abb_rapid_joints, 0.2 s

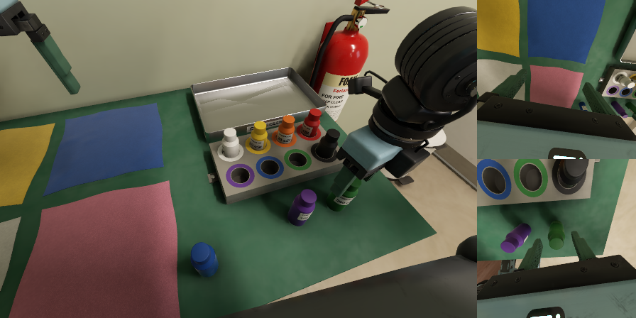R joints 147 63 -101 137 -76 89 -122, 365 -248 87, 0 0 -100, 27 -96 0, 58. L joints 136 38 -73 89 100 -115 55, 537 227 221, 0 0 -100, 0 -100 0, 110. Torso joints 296. Base. Head -12 52. Camera 221 -16 389, 60 -13 -79, -21 -98 0
T_ROB_R: MoveAbsJ [146.5,62.8,-100.6,137.2,-76.1,88.9,-122.2], vmax, fine, tool0;
T_ROB_R: g_MoveTo 57.6;
T_ROB_L: MoveAbsJ [136.2,38.4,-72.8,89.5,100.2,-114.5,54.8], vmax, fine, tool0;
T_ROB_L: g_MoveTo 110.0;
Set_torso [295.6];
Set_base [0.0,0.0,0.0];
Set_head [-12.1,51.9];

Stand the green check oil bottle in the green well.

T_ROB_R: MoveAbsJ [144.8,62.9,-103.5,138.0,-80.0,86.3,-121.9], vmax, fine, tool0;
T_ROB_L: MoveAbsJ [136.0,38.4,-72.8,89.6,100.1,-114.4,54.8], vmax, fine, tool0;
Set_torso [296.9];
